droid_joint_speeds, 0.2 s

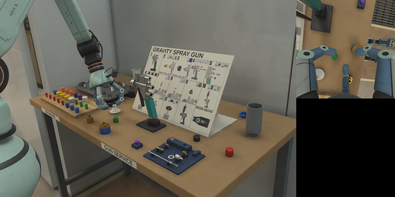R joints -16 27 119 -41 41 -109, 381 18 864, -1 -40 -91, -94 32 -13, 51, tips 0 -33 134, 29 17 134, -29 17 135. Torso joints 260. Base. Camera -170 -836 1268, 62 70 -35, 73 -68 -7

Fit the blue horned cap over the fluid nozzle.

[0.69, -0.29, 0.63, 1.24, -1.21, -1.15, 0.64, 0.000, 0.000, 0.000, 0.000, 0.000, 0.000, 0.000, 0.000, 0.000, 0.000, 0.000, 0.000, 0.00]
